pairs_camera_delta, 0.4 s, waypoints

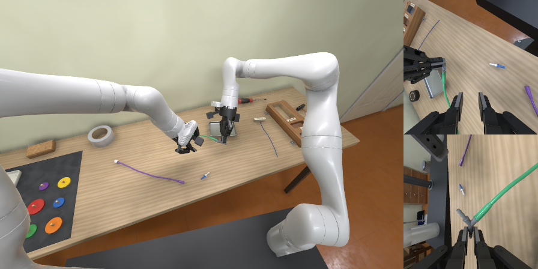R 103 17 766, -12 97 21, -19 -23 96, 10. L -30 42 685, 41 43 80, -48 85 -21, 28. Camera 702, 0 -65 -76

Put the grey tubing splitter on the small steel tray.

R: position x=+0 y=+1 z=+1 rotation rx=+0.0 ry=+0.0 rz=+0.0 grip=-10 | L: position x=+35 y=-17 z=+34 rotation rx=+12.0 ry=+5.8 rz=-5.0
